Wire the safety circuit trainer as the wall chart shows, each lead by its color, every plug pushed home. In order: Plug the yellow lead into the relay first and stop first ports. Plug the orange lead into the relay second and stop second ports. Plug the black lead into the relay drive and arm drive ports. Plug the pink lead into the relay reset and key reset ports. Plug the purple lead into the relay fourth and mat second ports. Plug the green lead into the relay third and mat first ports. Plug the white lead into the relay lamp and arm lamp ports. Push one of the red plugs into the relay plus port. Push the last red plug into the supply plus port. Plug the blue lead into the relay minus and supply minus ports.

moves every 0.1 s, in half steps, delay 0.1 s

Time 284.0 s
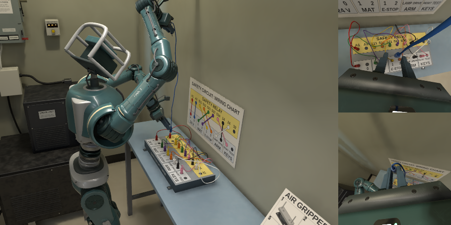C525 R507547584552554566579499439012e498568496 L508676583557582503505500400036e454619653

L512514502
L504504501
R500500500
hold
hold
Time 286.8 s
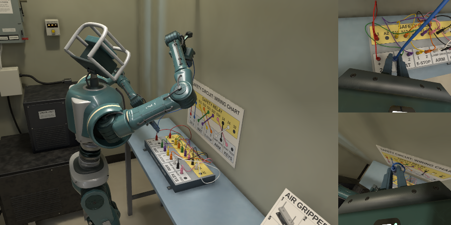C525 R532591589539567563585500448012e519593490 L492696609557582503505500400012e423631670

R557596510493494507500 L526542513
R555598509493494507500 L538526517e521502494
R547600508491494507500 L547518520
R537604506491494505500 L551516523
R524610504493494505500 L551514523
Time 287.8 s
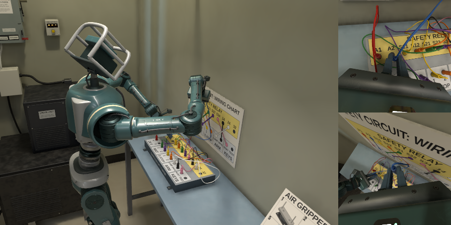C525 R551648592522580555591503459012e527621489 L513710619557582503505500400012e433634666

R508608499493494507500 L510500504
R508598501493494505500
R506578501493496503500
R504548501496498501500
R502524500
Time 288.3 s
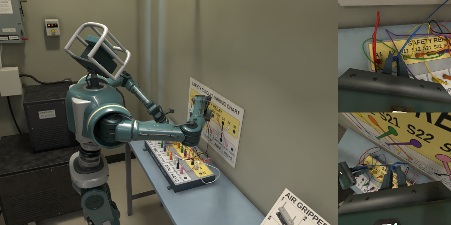C525 R553675592515585551593505464012e527634491 L516710620557582503505500400012e434634666

R500508500
hold
hold
L500506500
L502510500
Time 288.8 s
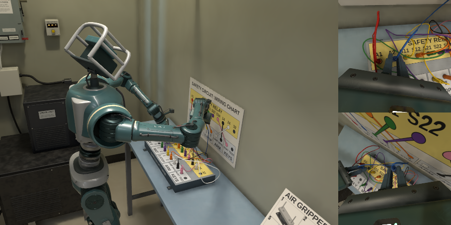C525 R553679592515585550593505464012e526635492 L516710620557582503505500400012e434634666

L502512500
L500514500
L500516500
L500516500
L498518500
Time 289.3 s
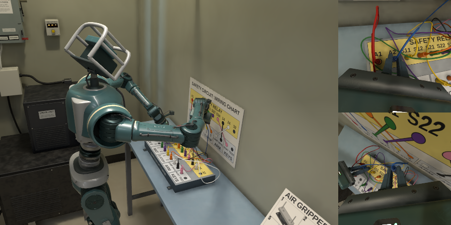C525 R553679592515585550593505464012e526635492 L516714620557582503505500400012e435636665

L498522500
L498524500
L498526500
L498522500
hold
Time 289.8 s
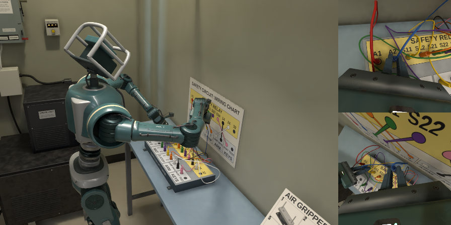C525 R553678592515585550593505464012e526635492 L516716620558581503505500400012e435638665

hold
L498510500499500504514e506492499
L498502500499500504509
L500498500
hold
hold
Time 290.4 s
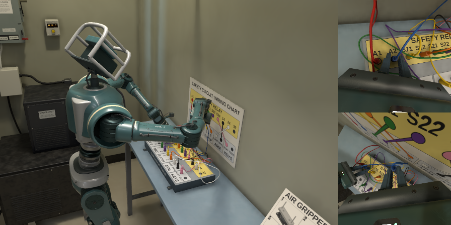C525 R553679592515585550593505464012e527635492 L516716620557582503505500400021e436637665

hold
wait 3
R493504515500502500500 L494494499
R484508532502504500500 L488486498
R472514558502506498500 L480472499498500500500
R464518579503508496500e491500565 L476458500495500503500
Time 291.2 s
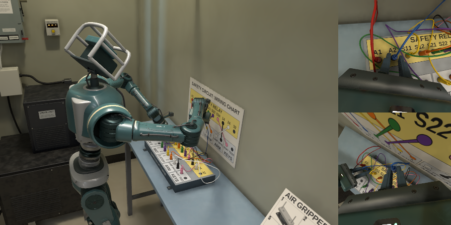C525 R551679595515585551593506463012e526635494 L515715619557582503505500400021e434636665

R458522592503510494500 L478436498491500507500
R457520596505512495500 L480420499486500510500
R454522590505512497500 L482412501482500513500
R448520580505510497500 L479410504479502515500e456446511
R436514554505510495500e479500551 L469416517477502514500
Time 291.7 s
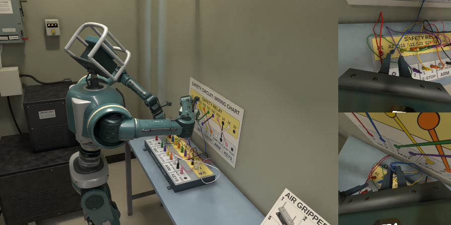C525 R541685619523583551589503454012e521637516 L509697620551586495505491401021e425626669

R423508521505510495500 L456428531477502514500
R410502491503510496500 L446440545477502516500
R402500471502508498500 L438448554479502517500
R399498460502508498500 L435452558479500517500
R400498458502510498500e500502498 L435452560477500516500
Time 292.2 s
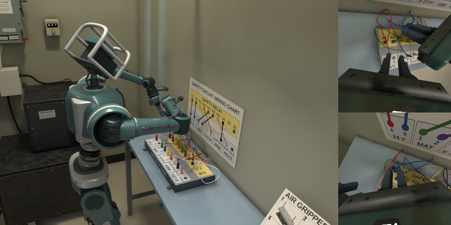C525 R519687623531580552585502447012e519638522 L496678629539589476506472404021e406621671

R399500460502510498500e494502511 L433452559477502516500
R407504464503508496500e488506520 L433454559479502515500
R424522469501508496500e486520520 L436456556479502515500
R447538479502508498500e484526520 L442458553481502515500
R473558489502510498500 L456468541486500512500
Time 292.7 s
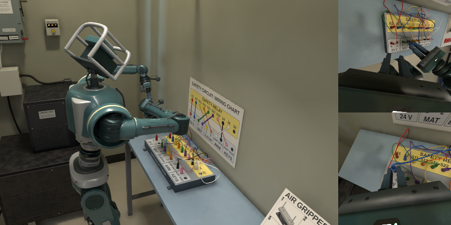C525 R494688613538577551580501440012e517640524 L478665644526587458510454412021e389624670

R492572497503508496500 L471480527490500508500
R500576500503508496500 L485490514
R504568503502506498500
R511550504502504498500e492522501
R515534505
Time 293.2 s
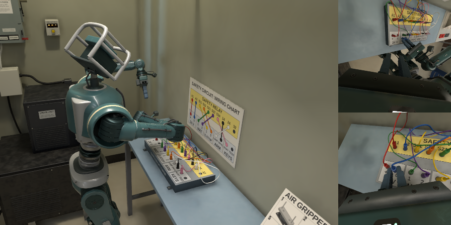C525 R491706612543575550575501434012e513651526 L472660651521585452513448415021e386624669

R513518506500502500500
R511508504
hold
hold
R500500500
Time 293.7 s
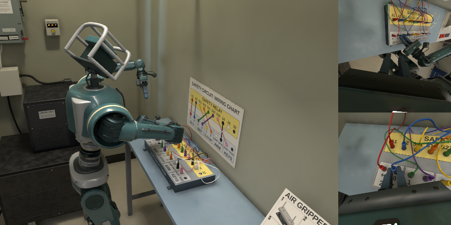C525 R494711613545575550574500433012e512653526 L472660651521585452513449415021e386624669

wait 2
R500506500
R500510500
R500512500
R500512500
R500514498
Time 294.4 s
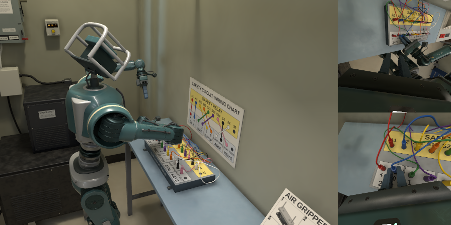C525 R494713613544575550574501433012e512654526 L472660651521585452513449415021e386624669

R500516498
R500518500
R498522500
R498522500
R498526498 L500502502
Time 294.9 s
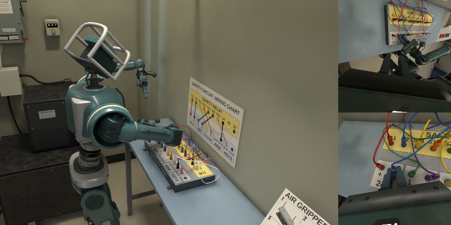C525 R494716613545574550574500433012e511656526 L472660651521585452513449415021e386624669

R498522498
hold
hold
R498510498497500504515e502494502
R498500498497500504509
R502492502
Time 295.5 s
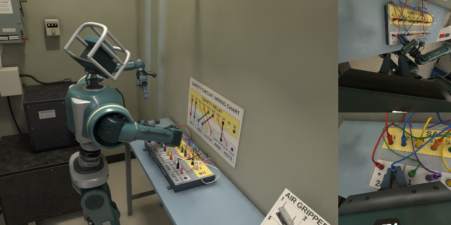C525 R493717612545574550574500433017e511657526 L471660651521585452513449415021e386624669

hold
R500498500
hold
hold
hold
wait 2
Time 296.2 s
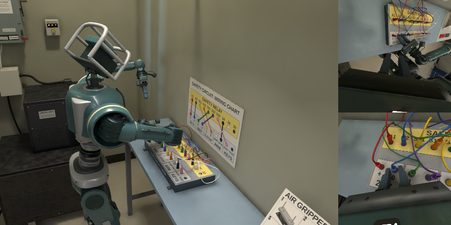C525 R493716613545574550574501433021e511656526 L472660651521585452513449415021e386624669

R497494495 L500500500500500500540
R492484490 L500500500500500500540
R486468485500500502500 L500500500500500500540
R483450481499500504500 L500500500500500500540
R483428481499500508500e517464493 L500500500500500500540
R489412484500500512540e520458489
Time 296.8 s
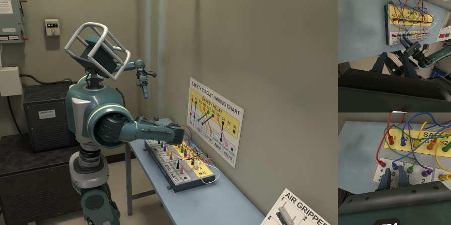C525 R491709610543575550574502433021e513653525 L472660651521585452513449415049e386624669

R496408479499500516540e524458478
R503414468499500516540e528458464
R515434448499500516540
R529454426499500516534
R540468411499500516500
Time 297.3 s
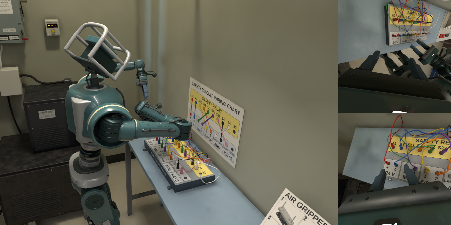C525 R490687601533580549573511433055e520643516 L472660651521585452513449415080e386624669

R543474404499502518500
R543478402499502518500e516484369
R544478400499500516500e506478361
R546478400499500516500
R546476400499500518500
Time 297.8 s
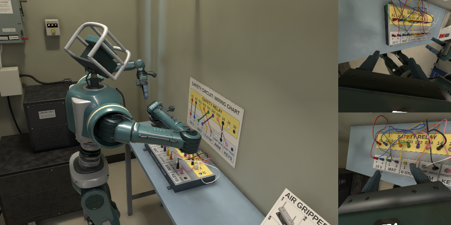C525 R501680576520585549570523433080e526639483 L472660651521585452513449415080e386624669

R545476402499500518500
R543478404499502516500
R543478402499502516500
R545478402499500516500
R545476402499500518500
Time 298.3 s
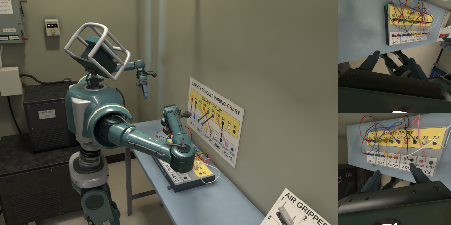C525 R513673549507587549565533432080e515634448 L472660651521585452513449415080e386625669

R543476402499500518500
R543478404499500518500
R543478402499500516500
R545478402499500516500
R543476404497500516500
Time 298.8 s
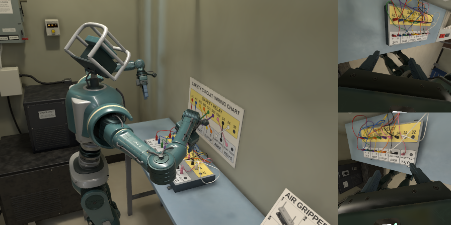C525 R525666523492587549559544432080e498631428 L472660651521585452513449415080e386625669

R540478407497500516500
R539480415499500516500
R529486436498500512500
R519492459499500508500
R509496481
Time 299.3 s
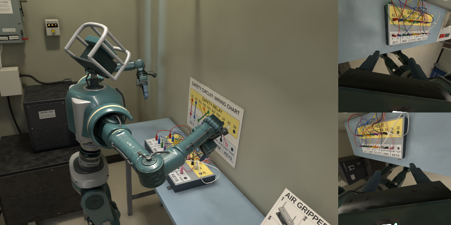C525 R535661500480585549552551432080e492629423 L472660651521585452513449415080e386625669

R503500494
hold
hold
hold
hold
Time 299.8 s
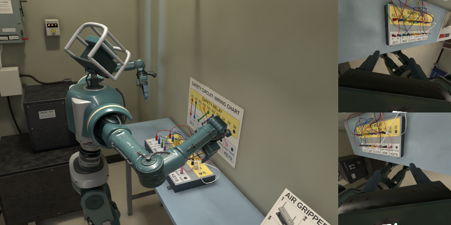C525 R537660497479585549551552432080e491629423 L472660651521585452513449415080e386624669

hold
hold
hold
hold
hold
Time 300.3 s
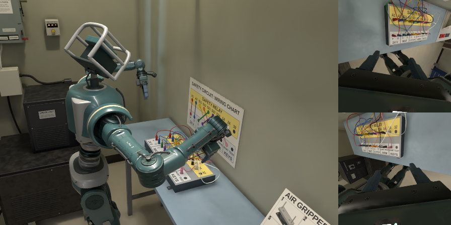C525 R537660497479585549552552432080e491629423 L472660651521585452513449415080e386624669

done
